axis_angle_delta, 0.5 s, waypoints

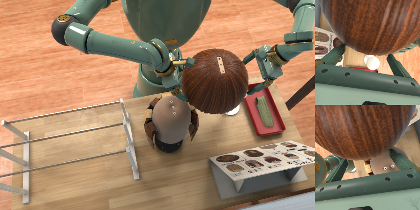R 487 -48 420, 4 48 -88, 99 -10 -1, 110. L 511 188 420, -4 -47 -88, -100 10 0, 110. Base. Camera 920 -231 1205, -42 9 -90, 20 98 0

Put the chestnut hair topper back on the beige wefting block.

right position: 3.9 -9.6 -0.1; rotation: 0.24 -0.06 0.97 3.5
left position: 2.4 -10.8 0.0; rotation: -0.41 0.00 0.91 3.7
base: 0.0 0.0 0.0
